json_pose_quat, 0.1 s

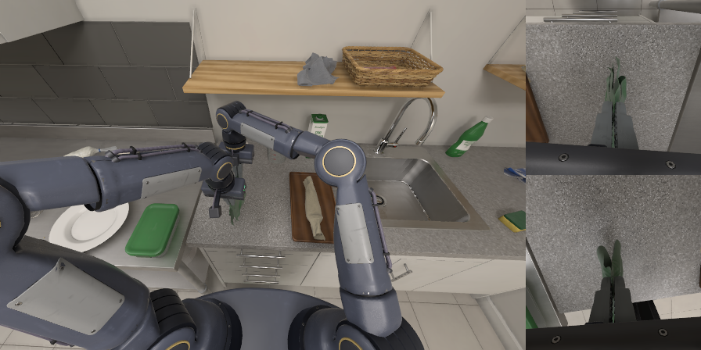R 506 116 188, -7 0 -100, -8 -100 0, 3. L 391 125 188, 21 -2 -98, 8 100 -1, 3. Base. Head 3 48. Camera 52 5 694, 67 3 -74, 5 -100 0
{"right": {"position": [0.506, 0.116, 0.188], "rotation": [0.001, -0.999, 0.041, 0.035], "gripper": 0.003}, "left": {"position": [0.391, 0.125, 0.188], "rotation": [0.107, 0.038, 0.994, -0.007], "gripper": 0.003}, "base": [0.000, 0.000, 0.000], "head": [0.052, 0.835]}

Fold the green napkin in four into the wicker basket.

{"right": {"position": [0.506, 0.116, 0.167], "rotation": [0.001, -0.999, 0.041, 0.034], "gripper": 0.000}, "left": {"position": [0.391, 0.126, 0.168], "rotation": [0.106, 0.038, 0.994, -0.007], "gripper": 0.001}}
